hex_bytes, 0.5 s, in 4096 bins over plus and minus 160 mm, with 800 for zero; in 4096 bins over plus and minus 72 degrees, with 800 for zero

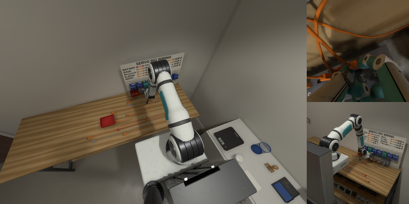R -53 894 737, -14 72 68, -36 -68 64, 38, tips 0 28 100, 11 -3 145, 16 22 108, -15 20 107, -15 -6 147. Camera 949, 0 83 56, 100 0 0

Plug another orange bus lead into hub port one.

80D7377C882884F86CC278008008008008008008008008008008008007FF7F3808
